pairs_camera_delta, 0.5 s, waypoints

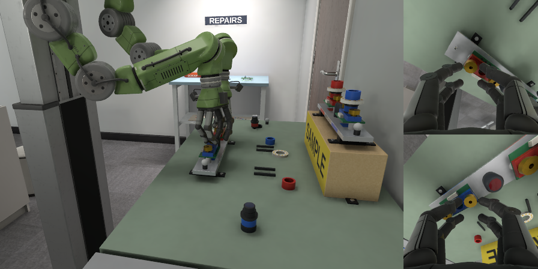R 43 9 824, 10 97 24, 71 -24 66, 29, tips 18 -23 147, 18 22 147, -18 22 146, -18 -22 147. L 52 -45 985, -7 95 29, 38 30 -87, 30, tips 18 23 147, 18 -23 146, -18 -22 147, -18 22 147. Base. Camera 366, -2 -95 -33

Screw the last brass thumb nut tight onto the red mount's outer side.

R: position x=+3 y=-7 z=+17 rotation rx=-1.0 ry=-64.8 rz=-22.2 grip=-1 thumb thumb_x=+0 thumb_y=+0 thumb_z=+0 index index_x=+0 index_y=+1 index_z=+0 middle middle_x=+0 middle_y=+0 middle_z=+0 ring ring_x=+0 ring_y=+0 ring_z=-1 | L: position x=+14 y=+2 z=-10 rotation rx=-2.0 ry=-60.2 rz=-19.9 grip=+1 thumb thumb_x=+0 thumb_y=+0 thumb_z=-1 index index_x=+0 index_y=+0 index_z=+0 middle middle_x=+0 middle_y=+0 middle_z=+0 ring ring_x=+0 ring_y=+0 ring_z=+0 | base forward=+0 left=+0 turn_left=+0.0
